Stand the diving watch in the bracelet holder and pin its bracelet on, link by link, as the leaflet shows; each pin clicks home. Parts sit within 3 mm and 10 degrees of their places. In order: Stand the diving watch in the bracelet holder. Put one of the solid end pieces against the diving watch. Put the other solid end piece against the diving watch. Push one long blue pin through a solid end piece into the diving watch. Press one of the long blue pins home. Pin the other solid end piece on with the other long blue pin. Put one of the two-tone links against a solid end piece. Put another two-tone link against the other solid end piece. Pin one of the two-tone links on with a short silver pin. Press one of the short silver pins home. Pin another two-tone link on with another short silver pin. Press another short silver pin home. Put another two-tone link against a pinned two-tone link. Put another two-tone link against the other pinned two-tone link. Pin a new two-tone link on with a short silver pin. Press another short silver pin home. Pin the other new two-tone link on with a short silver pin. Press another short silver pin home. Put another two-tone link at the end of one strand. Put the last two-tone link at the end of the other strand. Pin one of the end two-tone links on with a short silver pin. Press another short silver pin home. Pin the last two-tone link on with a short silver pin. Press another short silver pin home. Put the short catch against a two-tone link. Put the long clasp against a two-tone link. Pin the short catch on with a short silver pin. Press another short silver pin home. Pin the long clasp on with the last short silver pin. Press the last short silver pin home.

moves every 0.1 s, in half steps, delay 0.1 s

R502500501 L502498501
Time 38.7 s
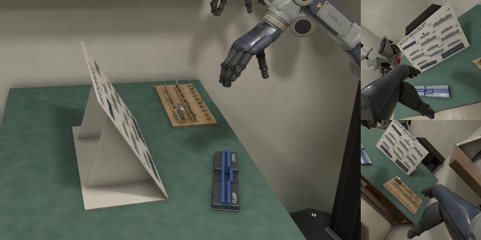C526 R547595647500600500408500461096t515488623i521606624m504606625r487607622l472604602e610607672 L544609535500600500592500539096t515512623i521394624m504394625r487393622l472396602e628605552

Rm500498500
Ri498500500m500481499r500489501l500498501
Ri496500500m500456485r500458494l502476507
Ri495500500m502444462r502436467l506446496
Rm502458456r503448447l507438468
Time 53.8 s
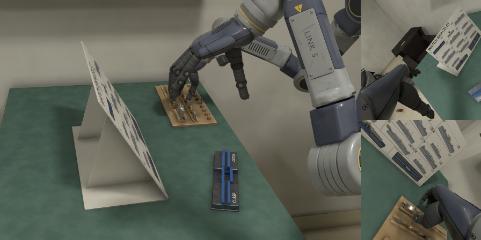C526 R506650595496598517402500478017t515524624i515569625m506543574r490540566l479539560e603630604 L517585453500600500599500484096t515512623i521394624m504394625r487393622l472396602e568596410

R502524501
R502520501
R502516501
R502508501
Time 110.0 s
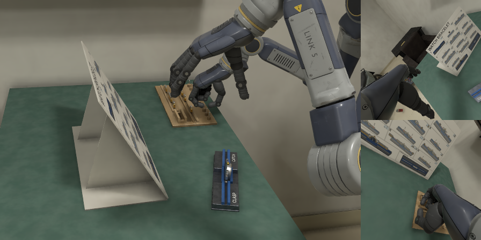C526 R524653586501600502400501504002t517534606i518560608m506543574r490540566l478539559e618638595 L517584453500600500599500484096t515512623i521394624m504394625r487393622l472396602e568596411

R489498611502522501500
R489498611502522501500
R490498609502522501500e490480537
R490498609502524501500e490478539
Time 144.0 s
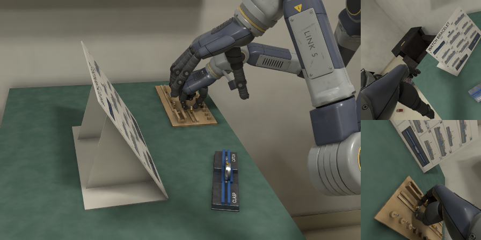C526 R514661606492593537403500478005t515532625i516562625m507543574r490540566l478539559e617631609 L517584453500600500599500484096t515512623i521394624m504394625r487393622l472396602e568596411

Rt500505500i500495500
Rt500505500i501495500
Rt500505500i501495500
Rt500503499i500497499
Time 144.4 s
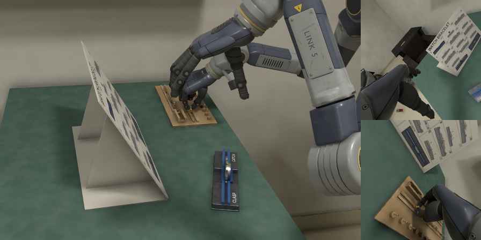C526 R514661605492593537403500478000t515539625i516556626m507543574r490540566l478539559e617631609 L517584453500600500599500484096t515512623i521394624m504394625r487393622l472396602e568596411

Rt501506497i501494497m500500498r500500498l501500498
Rm500500497r500500497
Rt501508498i501492498m500500497l501500497
Rm500500497r500500497
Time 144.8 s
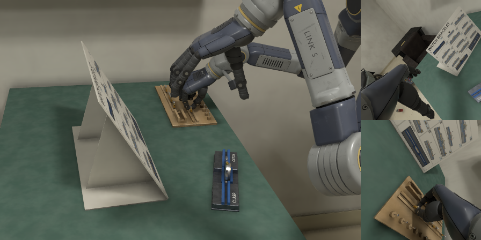C526 R514661606492593537403500478000t515539624i516555625m507544572r490540564l479539558e617631609 L517584453500600500599500484096t515512623i521394624m504394625r487393622l472396602e568596411

Rm500500497r500500497l500500498
hold
R502498501m500500497r500501498l500501498
R502488501
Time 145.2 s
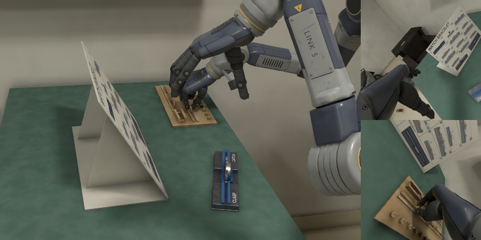C526 R514661606492593537403500478000t515540625i516555626m507544569r490540561l479539556e617631609 L517584453500600500599500484096t515512623i521394624m504394625r487393622l472396602e568596411

R502474501
R503454497500496500500r500501499l500501499
R505440489500492500500
R507444473500482500500
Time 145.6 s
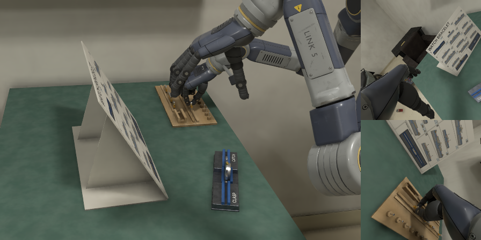C526 R514654605491593536403500476000t515539625i516555626m507544567r490541560l478541554e615629612 L517584453500600500599500484096t515512623i521394624m504394625r487393622l472396602e568596411

R511456457500468500500e494482523
R514474440500454500500e503486521
R518492426498444499500e506490516
R519500420498438499500e502490515
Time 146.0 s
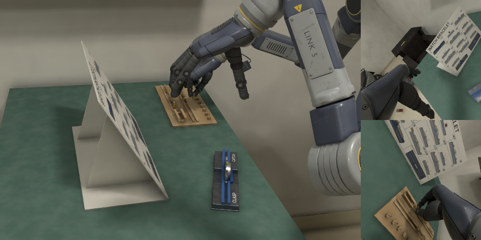C526 R516647596483593534411500455000t515539625i516555626m507544567r490541559l478541554e615626615 L517584453500600500599500484096t515512623i521394624m504394625r487393622l472396602e568596411

R520500416500436500500e493486517
R518498416500436500500
R518498416498434499500
R518500416498434499500
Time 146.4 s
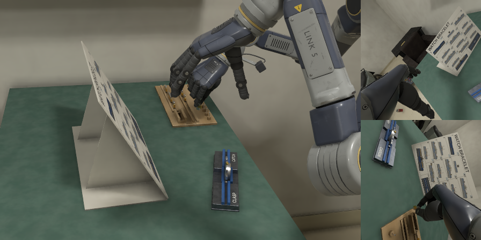C526 R519646578470593523441501419000t515539625i516555626m507544567r490541559l478541554e614623619 L517584453500600500599500484096t515512623i521394624m504394625r487393622l472396602e568596411

R518500416498436499500
R518500418500436500500
R518500418500436500500
R518500418498436499500
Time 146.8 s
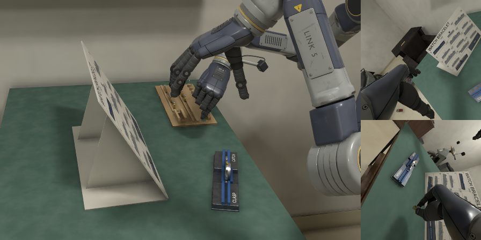C526 R522647559463593506487501401000t515539625i516555626m507544567r490541559l478541554e605619620 L517584453500600500599500484096t515512623i521394624m504394625r487393622l472396602e568596411

R516498417498434499500e426472482
R516498417500434500500e420470475
R516498417500436500500e419472462
R514500417498436499500e420474450
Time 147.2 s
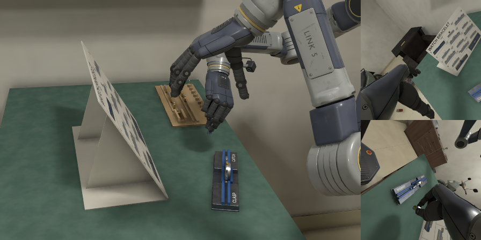C526 R526647540465593487536501407000t515539625i516555626m507544567r490541559l478541554e589614616 L517584453500600500599500484096t515512623i521394624m504394625r487393622l472396602e568596411

R514500417498436499500e421470438
R514498417500436500500e423468426
R514498415499436502500e426466414
R514500415499436502500e431464403
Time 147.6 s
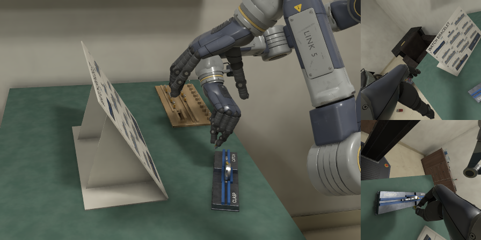C526 R529647518477593471579500439000t515539625i516555626m507544567r490541559l478541554e568605598 L517584453500600500599500484096t515512623i521394624m504394625r487393622l472396602e568596411

R513500419500436500500e440462391
R513502427500444500500e454464393
R513510437499454502500
R509526459499468502500
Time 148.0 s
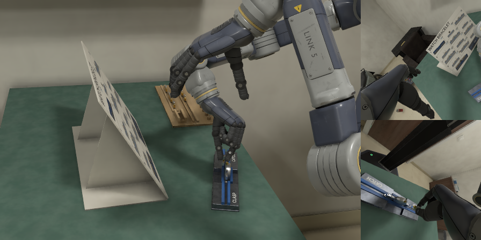C526 R532647502491593464597500475000t515539625i516555626m507544567r490541559l478541554e559599581 L517585453500600500599500484096t515512623i521394624m504394625r487393622l472396602e568596411

R506538479500482500500
R503536495500492500500
R502526501
R502514501
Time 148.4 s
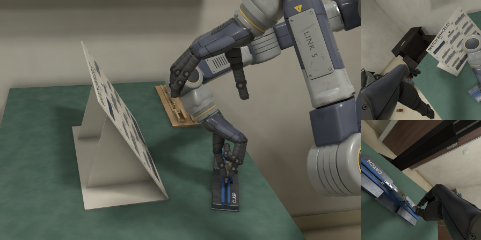C526 R533654496497593463600500492000t515539625i516555626m507544567r490541559l478541554e558598569 L517585453500600500599500484096t515512623i521394624m504394625r487393622l472396602e568596411

hold
hold
hold
hold
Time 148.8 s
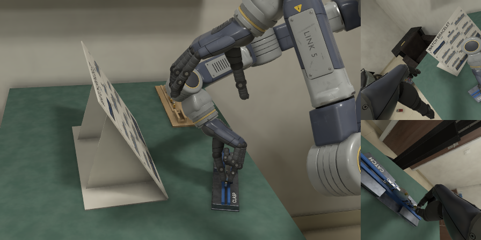C526 R533656496497593463600500492000t515539625i516555626m507544567r490541559l478541554e558599568 L517584453500600500599500484096t515512623i521394624m504394625r487393622l472396602e568596411

hold
R503498503
R503498505
hold
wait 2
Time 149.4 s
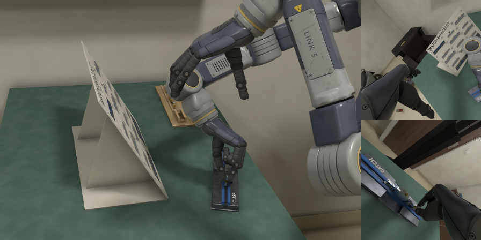C526 R533656496497593463600500492000t515539625i516555626m507544567r490541559l478541554e558599569 L517585453500600500599500484096t515512623i521394624m504394625r487393622l472396602e568596411

R502500501501502498500
R501502502502502494500
R503502505502502492500
R503502505502504492500
R501502504502506492500t502507498i501493498
